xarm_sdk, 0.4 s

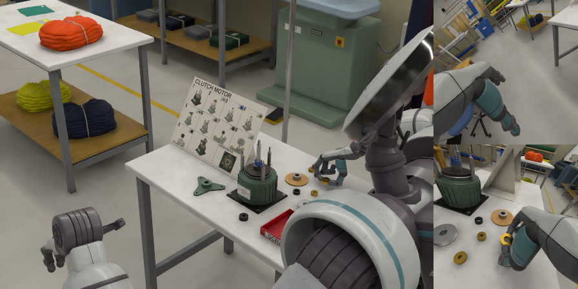R 656 -621 775, -2 35 -94, 100 1 -2, 15, tips 24 33 133, 26 82 135, 9 55 79. L 635 436 1001, 0 0 -100, -100 0 0, 119, tips 21 13 152, 30 -130 154, 6 -130 154. Base. Camera -319 856 1924, 63 -60 -49, -69 -73 0
right.set_servo_cartesian([656.4, -620.6, 775.2, -178.9, -20.4, 89.9])
right.set_gripper_position(107)
right.move_thumb(24.5, 33.3, 132.7)
right.move_index(25.7, 82.2, 134.9)
right.move_middle(8.8, 55.1, 78.8)
left.set_servo_cartesian([635.0, 435.8, 1000.9, 179.9, 0.0, -90.0])
left.set_gripper_position(850)
left.move_thumb(21.4, 13.5, 151.9)
left.move_index(29.9, -129.6, 153.6)
left.move_middle(5.8, -130.1, 154.5)
base.move(0.0, 0.0, 0.0)

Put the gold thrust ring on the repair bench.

right.set_servo_cartesian([656.4, -621.1, 754.7, -179.1, -20.1, 89.9])
right.set_gripper_position(1)
right.move_thumb(24.5, 37.3, 130.7)
right.move_index(26.7, 76.3, 132.9)
right.move_middle(8.8, 56.1, 77.8)
left.set_servo_cartesian([634.8, 436.0, 1001.0, 180.0, 0.0, -90.0])
base.move(-0.1, -0.1, 0.0)
